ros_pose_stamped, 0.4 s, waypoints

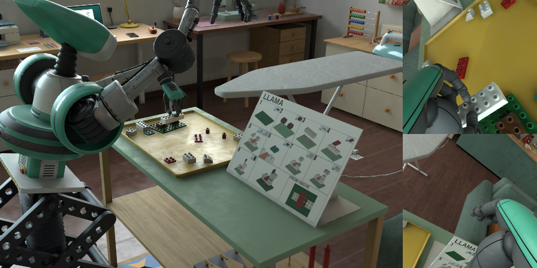R 600 -131 1265, -1 1 -100, 100 -9 -1, 96, tips 15 -12 123, 21 106 124, 4 106 125, -13 107 122, -28 104 102. L 585 217 824, 1 0 -100, -10 99 0, 8, tips 18 -31 107, 18 -62 108, 6 -45 63, -10 -43 56, -22 -42 51. Base. Camera -352 -1435 1536, 50 77 -38, 84 -54 0
right_pose: {position: {x: 0.5996, y: -0.1308, z: 1.2646}, orientation: {x: -0.739, y: -0.674, z: 0.000, w: 0.004}}
right_gripper: {position: 0.0960}
right_thumb: {thumb_x: 0.0150, thumb_y: -0.0120, thumb_z: 0.1231}
right_index: {index_x: 0.0211, index_y: 0.1056, index_z: 0.1242}
right_middle: {middle_x: 0.0040, middle_y: 0.1063, middle_z: 0.1253}
right_ring: {ring_x: -0.0125, ring_y: 0.1067, ring_z: 0.1216}
right_little: {little_x: -0.0281, little_y: 0.1044, little_z: 0.1022}
left_pose: {position: {x: 0.5853, y: 0.2175, z: 0.8240}, orientation: {x: -0.051, y: 0.999, z: 0.000, w: 0.006}}
left_gripper: {position: 0.0078}
left_thumb: {thumb_x: 0.0175, thumb_y: -0.0309, thumb_z: 0.1067}
left_index: {index_x: 0.0178, index_y: -0.0622, index_z: 0.1083}
left_middle: {middle_x: 0.0064, middle_y: -0.0452, middle_z: 0.0625}
left_ring: {ring_x: -0.0101, ring_y: -0.0426, ring_z: 0.0559}
left_little: {little_x: -0.0218, little_y: -0.0418, little_z: 0.0511}
base: {forward: 0.0000, left: 0.0000, turn_left: 0.000}

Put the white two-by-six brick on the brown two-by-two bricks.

right_pose: {position: {x: 0.5997, y: -0.1312, z: 1.2645}, orientation: {x: -0.737, y: -0.676, z: 0.000, w: 0.004}}
left_pose: {position: {x: 0.5837, y: 0.2591, z: 0.8200}, orientation: {x: -0.093, y: 0.996, z: 0.001, w: 0.003}}
left_gripper: {position: 0.0000}
left_thumb: {thumb_x: 0.0181, thumb_y: -0.0383, thumb_z: 0.1035}
left_index: {index_x: 0.0193, index_y: -0.0549, index_z: 0.1045}
left_middle: {middle_x: 0.0064, middle_y: -0.0449, middle_z: 0.0632}
left_ring: {ring_x: -0.0103, ring_y: -0.0429, ring_z: 0.0556}
left_little: {little_x: -0.0211, little_y: -0.0410, little_z: 0.0518}
base: {forward: 0.0003, left: -0.0002, turn_left: 0.001}
